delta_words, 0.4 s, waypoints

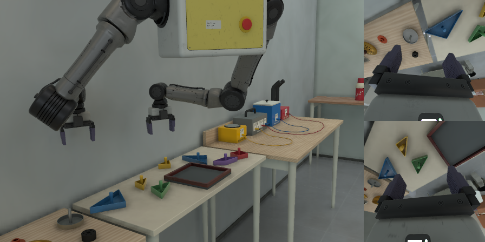R -105 342 1553, 0 100 0, 90 0 43, 94. L -400 311 1299, 0 100 0, 90 0 43, 94. Base. Camera 1357, -1 19 98, 100 4 0

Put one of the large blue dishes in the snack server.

R right 1 tipaway 0 L right 1 down 1 tipaway 0 B502495627
